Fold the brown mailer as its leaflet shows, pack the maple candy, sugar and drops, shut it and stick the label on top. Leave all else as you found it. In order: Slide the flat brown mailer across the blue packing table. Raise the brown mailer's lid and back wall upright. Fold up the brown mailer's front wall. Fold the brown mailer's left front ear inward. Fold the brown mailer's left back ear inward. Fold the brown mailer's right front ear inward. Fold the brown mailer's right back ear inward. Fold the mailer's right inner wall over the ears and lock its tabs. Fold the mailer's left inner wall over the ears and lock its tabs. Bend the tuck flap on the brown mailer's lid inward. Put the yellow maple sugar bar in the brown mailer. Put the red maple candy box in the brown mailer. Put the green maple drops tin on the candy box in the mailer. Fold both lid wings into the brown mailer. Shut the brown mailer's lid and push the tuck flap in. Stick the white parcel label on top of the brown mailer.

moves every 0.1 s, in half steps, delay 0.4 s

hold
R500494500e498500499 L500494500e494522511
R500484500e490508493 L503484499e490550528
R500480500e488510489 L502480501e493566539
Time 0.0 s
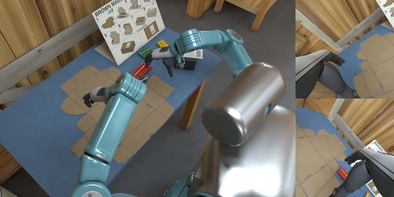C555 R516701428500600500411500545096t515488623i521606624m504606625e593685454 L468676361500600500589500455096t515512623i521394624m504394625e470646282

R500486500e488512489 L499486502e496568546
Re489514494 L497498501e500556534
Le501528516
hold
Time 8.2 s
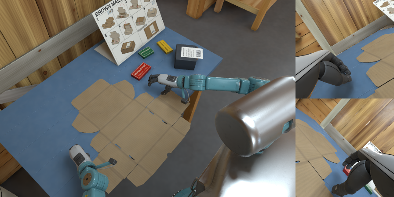C555 R516740431461590521417456535061t515508625i521584626m504585625e628716417 L438741349489589545573538443000t515459625i521447626m504447625e470698242

R506498437521468491500 L484506521518504475500t501497498i498503499m499500500
R507500436521468491500e493484512 L486506522515504476500t500503501i497497501m500499501
R506500437518468491500 L486506522515504476500
R505500444515472492500 L488506519514504478500t501501500
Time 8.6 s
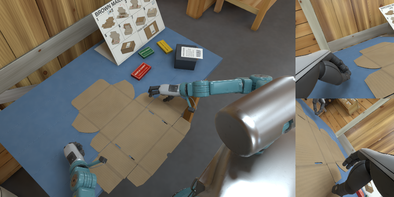C555 R518740417461589526409458508061t515508625i521584626m504585625e629713419 L435742354507583555578530444000t515454623i523449625m505450624e469697245

R506500451515476492500 L487506516513504480500t501501500e468424553
R505500453515476492500 L483504511512502481500e472424562
R505500448515472492500 L483508511511502479500e482444568
R506498442518470491500 L483508516512502477500
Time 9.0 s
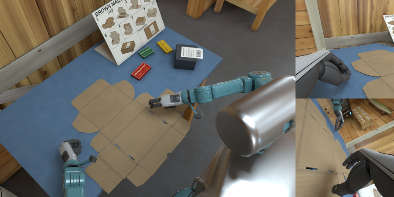C555 R519739404461587530408465481061t515508625i521584626m504585625e628711421 L433743359523574564580523445000t513455623i522448625m504448625e466692250

R506498437519468490500 L485508519513504475500
R506500437519468490500 L485510519515506476500e504522552
R507500436521468491500 L484510521515506476500i500500501e510538546
R507500436521468491500 L487512520515504476500e514548546
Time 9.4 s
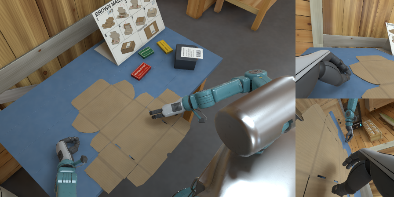C555 R520739394459585533412474460061t515508625i521584626m504585625e624710422 L430743363534563570582516445000t513455623i522448625m504449625e460678263

R508502434521470491500 L487508520515502476500e517552545
R506508437521472495500 L488508519514502478500i500501499e521556545
R506524446520484506500 L490508515510502481500e523552542
R505532460516494513500 L492504511507502486500
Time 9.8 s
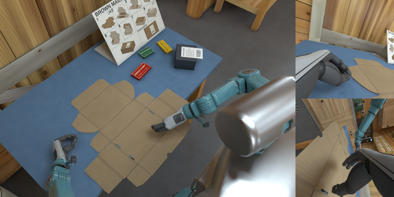C555 R522739380457583536423487438061t515508625i521584626m504585625e616711423 L427744367547548574582508443000t514456623i522448625m504449625e461681275

R505522478509500509500 L497502505
R502508492
hold
hold
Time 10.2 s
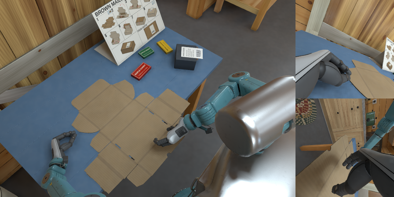C555 R523741368452578540435500424061t515508625i521584626m504585625e608715420 L425745371555533577581501442000t514456623i523448626m504449625e465692284

R500512500
R498522499
R498528499
R498528499
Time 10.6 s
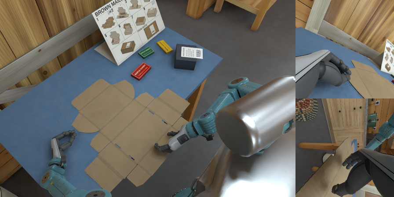C555 R523744365449574543435500424061t515508625i521584626m504585625e609719416 L424745371556530577581499441000t514456623i523447625m504449625e467695287

R499528497 Li499501500m500501500
R499528497 L501500503
R499518497 L514502516503502499500
L530502534504504497500
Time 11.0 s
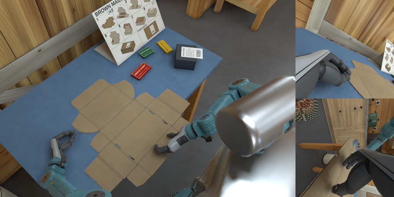C555 R523748365449574543435500424061t515508625i521584626m504585625e610720415 L424745372556530577581499441000t514456623i523447625m504449625e467695287

L544504550504506497500i500502499
L550504556505506498500
L547504552505506498500
Ri501501499 L535502541503506499500
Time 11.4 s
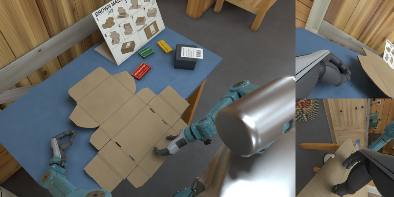C555 R523753364449574543435500424061t515508625i521584626m504585625e612722414 L425745373557529577581500441000t514456623i522447626m504449625e467695287

L519500524
L507500508
hold
hold
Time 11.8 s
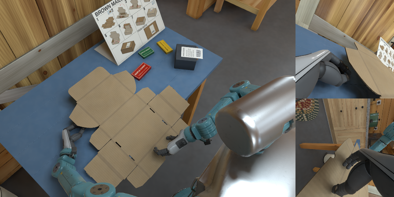C555 R523753364449574543435500424061t515508625i521584626m504585625e612722414 L435746383560526576578500438000t514456623i522448625m504449625e469697293

hold
Ri501500501
R496490503502500501500
R491468504503500504500
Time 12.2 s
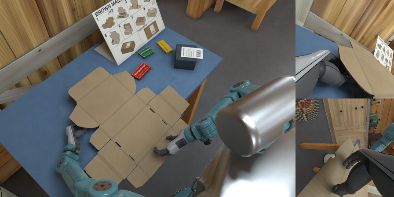C555 R523753364449574543435500424061t515509625i521584625m504585625e612722414 L438746386561526575577501436000t514456623i522448625m504449625e470698295

R472458515505500507500
R447462531509500509500i499500500
R427472548512500511500
R417480556511500513500e459476517
R420494553510500512500
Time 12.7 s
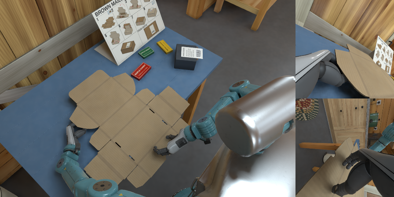C555 R522750365448573544435500424061t515509625i522585626m504585625e611721414 L438746386561526575577501436000t514456623i522448625m504449625e470698295

R435512547507500508500
R455524533503500506500
R476532519
R491534509 L501496498505502503500
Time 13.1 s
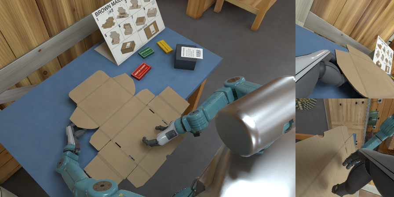C555 R508743373443566549435500424061t515509625i521585626m504585625e603717417 L438746386561526575577501436000t514456623i522448625m504449625e470698295

R498536504i501500500 L505488496509504509500t502488496i499508497m501503498
R501532503 L507478495514508516500t504478490i498515493m501507496
Ri502500500 L509468491518512521500t505469483i497522489m501510494
Rt501502500i504498501m500498500 L512466490521514525500t505472484i495519489
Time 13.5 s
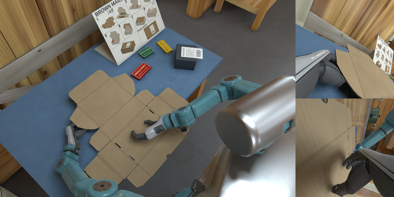C555 R497747381439561551435499424061t515509625i520584625m504585625e600717417 L438746386561526575577501436000t514456623i522448625m504449625e470698295

Rt502508499i504495500m500497499 L513464489523516526500t504478488i495513493m500509495
Rt502513499i504492500m500495499 L514462487522516527500t505478488i497515492
R502524505504502493500 L516464486522516527500t506477487m500511494
Rt502506500i504495501m500499500 L517464484523518526500t507476486i498517490
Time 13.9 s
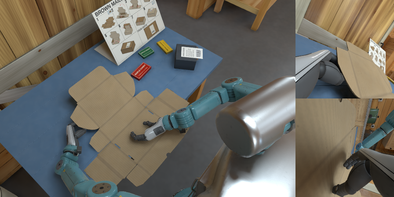C555 R497749380438560550436497423060t514509625i517583625m504585625e601718416 L439742385563525574573515433000t515449621i525454623m505449625e470698293

Rt502499500i504498501m500501500 L520468483521520525500t507476485i498518490
Rt502496501i504499501m500502501 L523470483518520525500t507476485
Rt501494501i504500501m500502501 L525472479518520525500i498518490
L526474477518522525500t507475484i498519489m503511494
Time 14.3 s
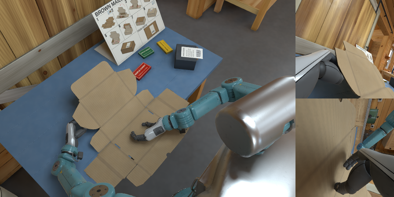C555 R497749380437560550436497423048t514518624i517582624m504581625e601718416 L443734382566526571560539430000t513448620i521453623m502449624e469697291

Rt502495500i504501501m500501500 L528478476518522525500
Rm500501500 L531480476516524525500
Rt502497500 L533482472516524525500
Rt502497500 L537486468510520528500t507477485
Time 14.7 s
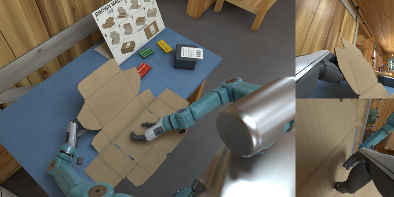C555 R497749380437560550436497423050t514517624i517582625m504582625e601718416 L448727378570529565540559430000t512446620i521453623m502450624e468696291

Ri504501500 L545492462502512530500
Rm500501500 L552498457492508532500
L555506456485504533500
R503522506 L554512458483500532500t507479486
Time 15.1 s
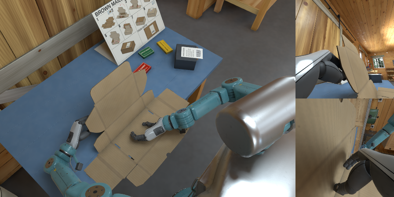C555 R497749380437560550436497423054t513513624i517582625m504583625e601718416 L454723372574535557516573434000t512445619i521453623m502450624e467693290

L550518461481498531500t505485491i499514494m503508496e492442433
L547522466477498531500t503492495i500509497m503506497
L543524470476498528500t502499498i501505499m502503498
L539528473480498526500t500506501i502500500m501501499e503474465
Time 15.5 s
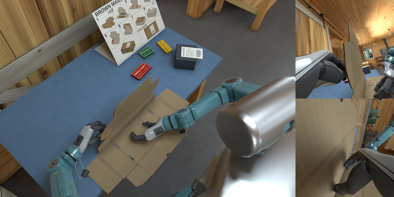C555 R497749380437560550436497423056t513512624i517583624m504584625e601718416 L465722364567554551495572431000t513444619i521454623m502450624e460680273

L533530477486498518500t498509502i499496501m501500500e504492466
L525526482490498511500e503502477
L517520489t498507502e501502494
Lt497507502i501498501e500504500
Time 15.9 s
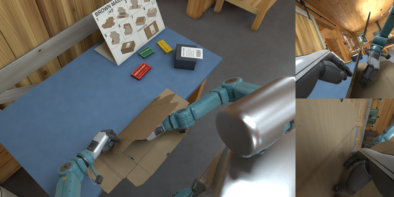C555 R497749380437560550436497423056t513512624i517583624m504584625e601718416 L474727356552574542482558421000t515446619i525454624m503450625e460669261

hold
Lt497507501m499500500
Lt496507501i502498500
Lt496507501i502497501
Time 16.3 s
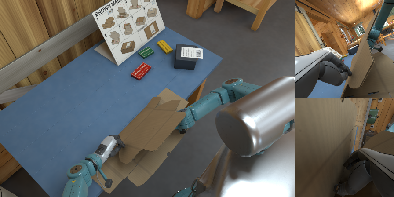C555 R497749380436559550436496423057t512512624i516583624m504584625e602719415 L478731352543582538478550416000t515448619i524451625m504449625e460668256

Lm500499501
Lt496507502
hold
Lt496506501
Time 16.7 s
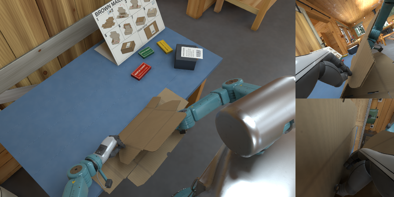C555 R497749380436558550436496423057t512512624i517583624m504584625e602719415 L478731352543582538479550416000t514449618i524450625m503450624e460668255

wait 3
L496496512504502493500m500498501
L481482524510502485500
L464472533518502478500
L455472533521502473500
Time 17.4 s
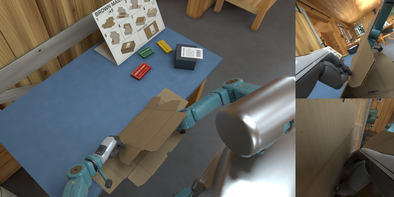C555 R497749380436558550436496423057t512512624i517583624m504584625e602719415 L478731352543582538479550416000t514452617i525450626m503451624e460668255

L453478534523502469500
L449482537523502469500t495504502
L445488541521502468500
R502522505500502491500 L440492545518500466500
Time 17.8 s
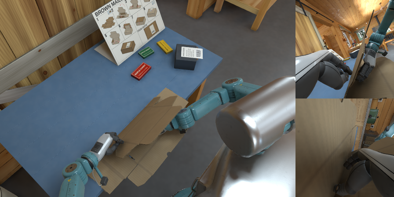C555 R497749380437559550436497423057t513511624i517584624m504584625e601719416 L475728355551575543482557420000t514452617i526448626m504452624e460671259

R501522507498502487500 L443502544511494465500t495515503m500498501
R501520507493502483500 L444510538502486467500t495512503
R500520509491502479500 L442514517499482472500t495512502i499500500
R498520508490500477500 L439514488500478479500t499506501i498501500
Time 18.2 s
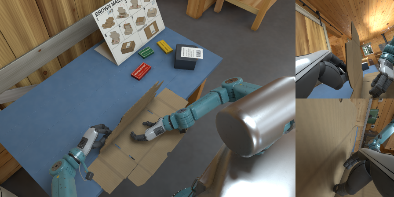C555 R497749380437560550436497423057t513511624i517584624m504584625e601718416 L465722363566554552495572431000t514452618i526448626m504452624e460681271

R498520508488500476500 L436512450503478490500t501504502
R500520509488502476500 L438508420506480501500t502502502i498501500
R500520509490502477500 L464512404511480508500t503498500i498506498m501502499e486490407
R501522507489500478500 L499518402514480512500t504482494i497515494m501507496
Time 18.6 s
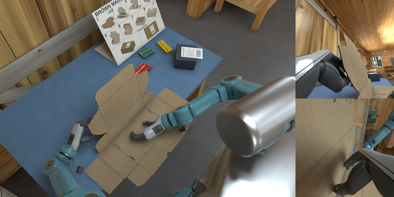C555 R497749381441566546436497423057t513511624i517584624m504584625e599716418 L453722370572536559517574435000t510463620i526448626m504450625e465692285

R501522507489500478500 L539522410513478514500t506470486i496522488m501511493
R501522507489500478500 L568524418513478514500t505470486i496519489m501511494
R501522507489500478500 L581524423513480514500t504481491i497510494m501507496
R501522507487500477500 L584524427512480515500t504489496i500506497m501505498
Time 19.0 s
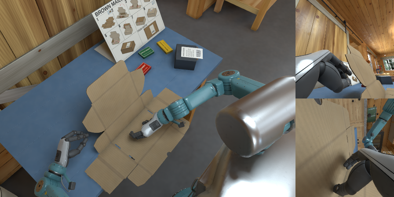C555 R496748381450577539436498423058t513511624i517584624m504584625e595710421 L442724356563531571528576442002t512467622i523449626m504450625e464694273

R501522507487500477500 L586526430512480515500t503496498i502501500m500503499e531496419
R501524507489498478500 L591528435514480516500t503504501i504496502m499501500e528496438
R502524505489498478500 L597530445511480517500t503510502i505493503m500499500
R502524505489498478500 L599532453511480517500t501509502
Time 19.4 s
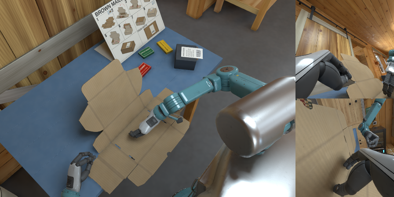C555 R496748381459585531436498423058t513511624i518584624m504584625e591706422 L454729338547530583528584454000t511456619i520459622m504452624e467691246

R503524506486498479500 L603532464509482518500
R503524506486498479500 L605532472508482520500t501496499i500502499m500502499
R503524506488498480500 L608532475508482520500t503480493i498513494m501507496
R502524505488498480500 L607534477509482518500t506468485i497521488m501511493
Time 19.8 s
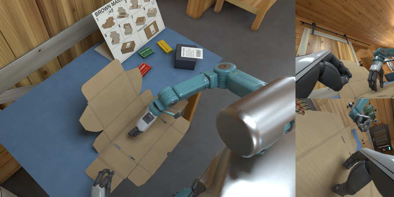C555 R495748382470592523436498423058t514511624i518584625m504584625e587702423 L473734324530527592524591466000t511459620i522455624m503451625e473691231

R503524506488498480500 L599542491506484519500t505472486i496517490m501510494e522562518
R504524505489498483500e485498494 L592552510504484518500t503482491i497509495m500508495e525574534
L573566536502486517500t503490496i499506497m497507497
L553572557501490514500t503498499i503501500m497504498
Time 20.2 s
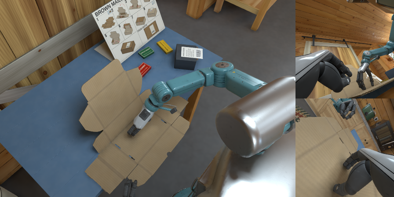C555 R495748382481597514437499423057t514512624i519584625m504584625e583700423 L494741318513524596516595474000t513460620i524455624m504452624e478697227

L526560575499494511500t503505501i505496502m499501500
L502540582497496505500t502511503i505493503m500499501
L485522576498498504500i502493503
L480508560t500508502
